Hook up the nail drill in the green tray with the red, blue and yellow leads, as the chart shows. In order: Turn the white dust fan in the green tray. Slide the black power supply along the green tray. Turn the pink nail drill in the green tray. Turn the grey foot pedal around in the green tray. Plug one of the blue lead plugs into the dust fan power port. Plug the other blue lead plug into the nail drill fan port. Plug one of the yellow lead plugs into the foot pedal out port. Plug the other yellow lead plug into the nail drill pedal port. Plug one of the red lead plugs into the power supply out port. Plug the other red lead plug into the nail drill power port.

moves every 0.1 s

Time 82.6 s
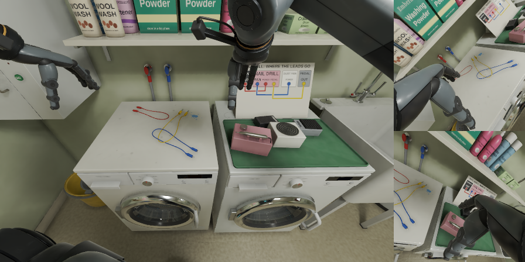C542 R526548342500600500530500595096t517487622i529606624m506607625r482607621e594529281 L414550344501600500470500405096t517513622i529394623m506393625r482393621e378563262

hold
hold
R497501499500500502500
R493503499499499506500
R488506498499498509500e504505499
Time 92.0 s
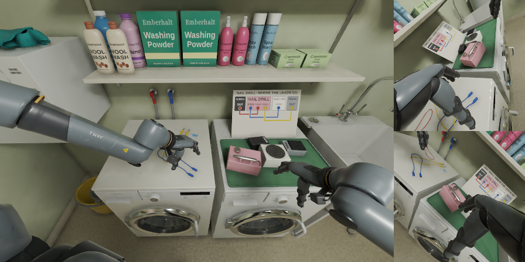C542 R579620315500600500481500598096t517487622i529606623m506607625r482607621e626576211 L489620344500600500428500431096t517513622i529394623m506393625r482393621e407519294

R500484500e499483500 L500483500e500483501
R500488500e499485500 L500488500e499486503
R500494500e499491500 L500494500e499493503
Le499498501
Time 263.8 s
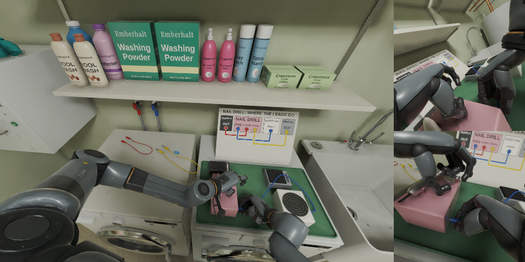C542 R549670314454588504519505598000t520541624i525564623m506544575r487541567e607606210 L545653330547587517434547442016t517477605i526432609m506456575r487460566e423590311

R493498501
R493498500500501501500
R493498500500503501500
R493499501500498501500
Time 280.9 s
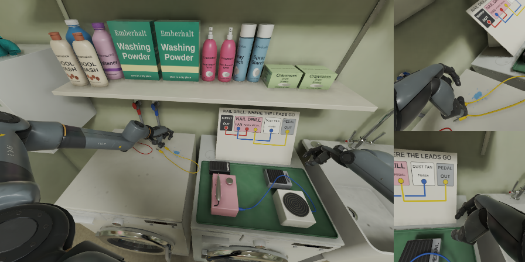C542 R629640358453586517545508589014t517525624i525568625m506544575r487541567e622578241 L456645391512599510454514412014t518475608i526432609m506456575r487460566e398552303

L453509533496493506500
L460511530495492506500
L470514523495493505500
L482512515497495504500
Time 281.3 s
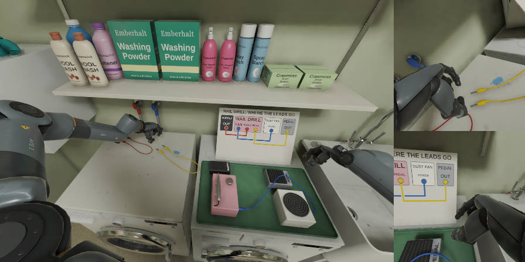C542 R629640358453587517546507589014t517525624i525568625m506544575r487541567e622578241 L440650402504600503462505408014t518475608i526432609m506456575r487460566e404551309

L492507506499497503500
hold
hold
hold
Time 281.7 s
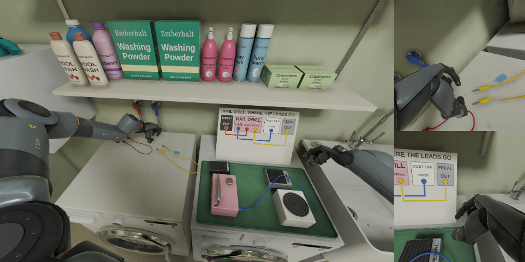C542 R629640358453587517546507589014t517525624i525568625m506544575r487541567e622578242 L439651403502600503464504407014t518475608i526432609m506456575r487460566e406551311

L500500500
hold
R499500499
hold
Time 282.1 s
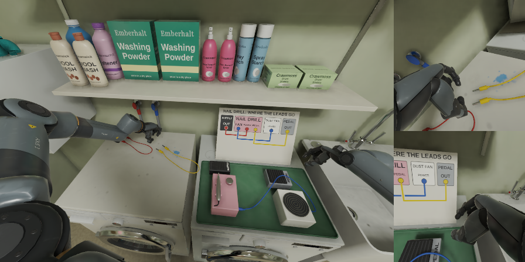C542 R628640358453587517546507589014t517525624i525568625m506544575r487541567e622578241 L439651403502600503464504407014t518475608i526432609m506456575r487460566e406551311

hold
hold
hold
R500502500 L500502500
R500508500e500508500 L500507500e499510499
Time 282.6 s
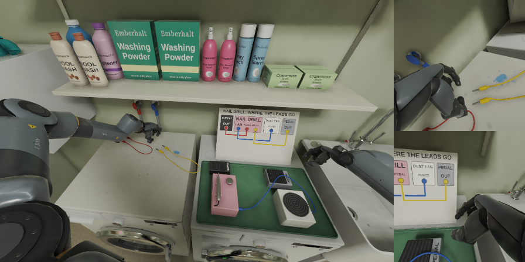C542 R628640358453587517546507589014t517525624i525568625m506544575r487541567e622578241 L439651403502600503464504407014t518475608i526432609m506456575r487460566e406551311

R500516500e500516500 L500515500e499518499
R500523500e500523500 L500523499e499524499
R500526500e499525500 L500527500e500526500
R500527500e499525501 L500527500e500527500
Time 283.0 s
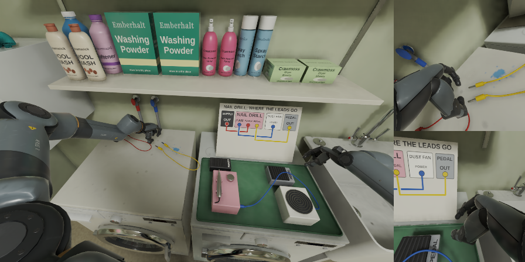C542 R628641358453587517546507589014t517525624i525568625m506544575r487541567e622579241 L439652403502600503464504407014t518475608i526432609m506456575r487460566e406552311

R500524500e499523501 L500524500e500524500
R500520500e500520500 L500521500e500521500
R500515499e501518499 L500515500e500516500
R500507500e502511498 L500507500e499508499
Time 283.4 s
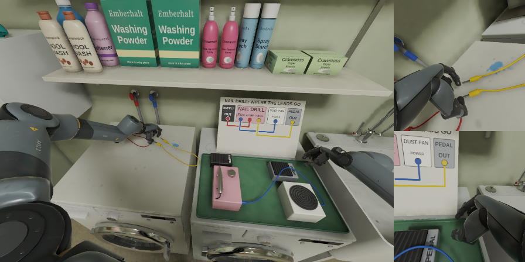C542 R628641358453587517546507589014t517525624i525568625m506544575r487541567e622579241 L439652403502600503464504407014t518475608i526432609m506456575r487460566e406553311

hold
hold
R500500499
hold
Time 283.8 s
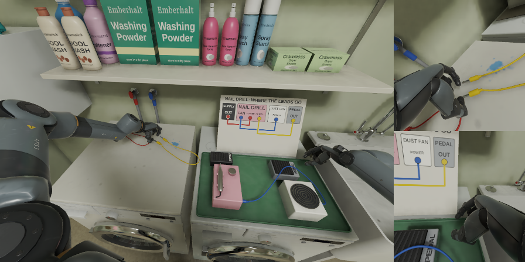C542 R628640358453587517546507589014t517525624i525568625m506544575r487541567e622578241 L439651403502600503464504407014t518475608i526432609m506456575r487460566e406551311

R500502500 L500501499
R500511499 L505507496500499500500
R500521497 L510513493
R498524493 L510515493500499499500
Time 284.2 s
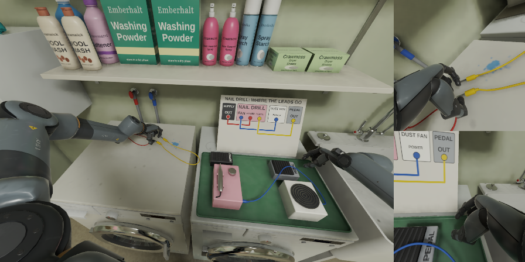C542 R628644357453587517546507589014t517525624i525568625m506544575r487541567e621580241 L441653401502600503465504407014t518475608i526432609m506456575r487460566e406552311

R498520488 L506513496
R496513483 L502511498500499500500
R495507480 L500509500
R496504479 L499506499
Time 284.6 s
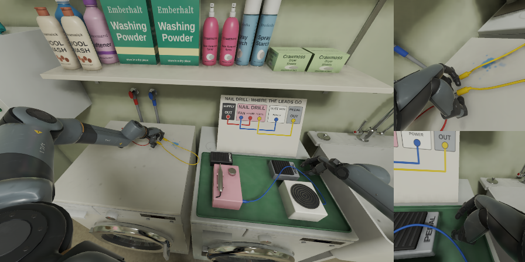C542 R627650351453587517546507589014t517525624i525568625m506544575r487541567e622582236 L442658400503600503466504406014t518475608i526432609m506456575r487460566e407556311

R496503480
R496503481
R496502482 L501503500t499501501
R497501488
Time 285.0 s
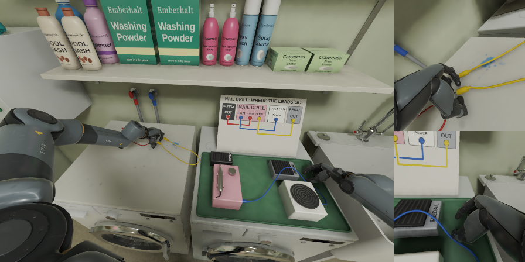C542 R625652342453587517546507589014t517525624i525568625m506544575r487541567e624580227 L442658401503600503466504406014t518475607i526432609m506456575r487460566e407556312

hold
R500501500
hold
Lt500501501
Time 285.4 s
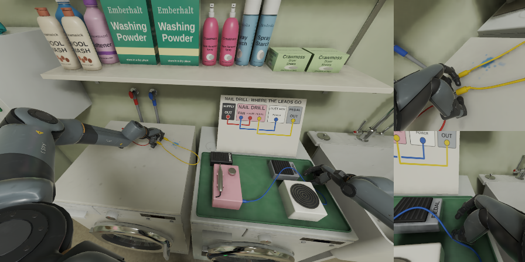C542 R625652341453587517546507589014t517525624i525568625m506544575r487541567e624580226 L443658401503600503466504406014t517475607i526432609m506456575r487460566e407556312

Lt500499501i500502500
L500502500t500496501i499505501
L500501500
Li499505500
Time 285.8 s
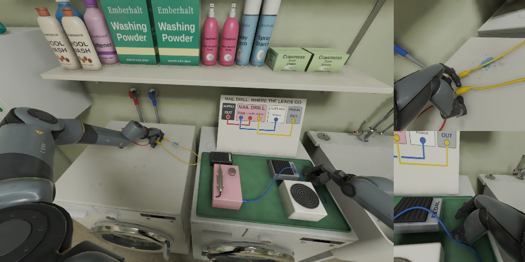C542 R625652341453586517546507589014t517525624i525568625m506544575r487541567e625580227 L442658400502600503466504406010t517472607i525436609m506456575r487460566e407556312

Lt500497500i499506499
Li499506499
Lt500498500i499505500
Lt500498500i499505500
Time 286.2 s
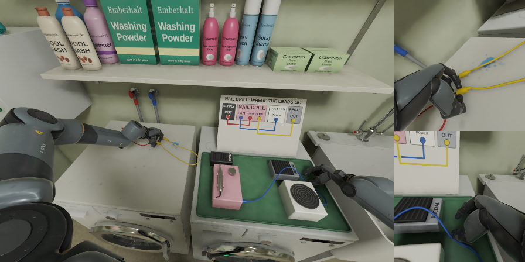C542 R625652341453586517546507589014t517525624i525568625m506544575r487541567e625580226 L442658400502600503466504406004t517470607i525443609m506456575r487460566e407556312

Lt500501500i500501500
Lt501498499i500502498m500500499r500500499
Lt501495498i500504496m500500497r500500497
Li500505497
